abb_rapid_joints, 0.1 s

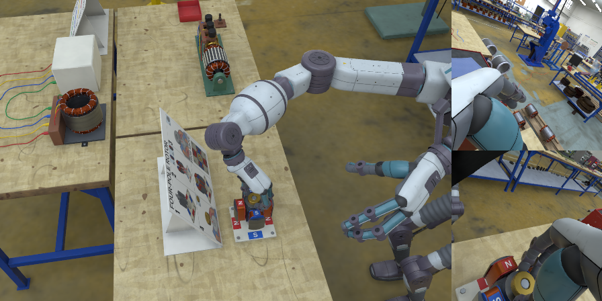R joints 123 17 -88 62 126 -91 -85, 798 31 156, 0 -3 -100, -65 76 -2, 34, tips 21 27 153, 34 81 154, 9 81 154. L joints 33 131 28 124 -103 67 -27, 668 325 576, 81 -28 -52, -30 -95 3, 119, tips 21 14 152, 30 -130 154, 6 -130 154. Torso joints 382. Base. Camera 963 770 1267, -6 -65 -76, -100 10 0
T_ROB_R: MoveAbsJ [122.7,17.4,-88.2,61.5,126.4,-91.0,-84.8], vmax, fine, tool0;
T_ROB_R: g_MoveTo 33.7;
T_ROB_R: Set_thumb [20.8,26.8,153.3];
T_ROB_R: Set_index [33.9,81.0,154.5];
T_ROB_R: Set_middle [8.9,80.8,154.2];
T_ROB_L: MoveAbsJ [33.4,131.5,27.7,124.0,-103.4,66.8,-26.8], vmax, fine, tool0;
T_ROB_L: g_MoveTo 119.0;
T_ROB_L: Set_thumb [21.4,13.5,151.9];
T_ROB_L: Set_index [29.9,-129.6,153.6];
T_ROB_L: Set_middle [5.8,-130.1,154.5];
Set_torso [382.1];
Set_base [0.0,0.0,0.0];

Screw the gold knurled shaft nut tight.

T_ROB_R: MoveAbsJ [123.2,25.2,-89.8,73.9,122.8,-72.3,-59.6], vmax, fine, tool0;
T_ROB_R: g_MoveTo 15.8;
T_ROB_R: Set_thumb [22.8,45.8,149.3];
T_ROB_R: Set_index [32.9,73.0,152.5];
T_ROB_R: Set_middle [8.9,74.8,151.2];
T_ROB_L: MoveAbsJ [33.2,131.3,27.5,124.3,-103.7,66.8,-26.4], vmax, fine, tool0;
T_ROB_L: Set_thumb [21.3,13.5,151.9];
Set_torso [385.2];
Set_base [-0.1,0.1,0.0];
